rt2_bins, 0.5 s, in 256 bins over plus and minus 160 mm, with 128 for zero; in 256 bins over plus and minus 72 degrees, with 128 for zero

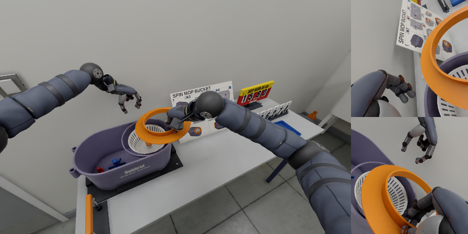R 527 -48 270, 8 6 -99, 82 57 10, 0, tips 16 44 123, 24 57 126, 6 56 125, -10 43 56, -22 42 51. L 690 138 272, 0 0 -100, -62 78 0, 46, tips 15 -16 125, 24 -77 125, 6 -77 126, -10 -41 66, -21 -39 59. Base. Camera 135 -9 674, 76 -8 -65, -11 -99 0

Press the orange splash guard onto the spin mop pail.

0 140 179 92 130 126 134 255 127 127 129 128 128 128 128 127 127 128 128 128 128 128 128 128 128 128 128 128 128 133 128 128 128 128 128 128 128 128 128 128 128 128 128 128 128 128 128 128
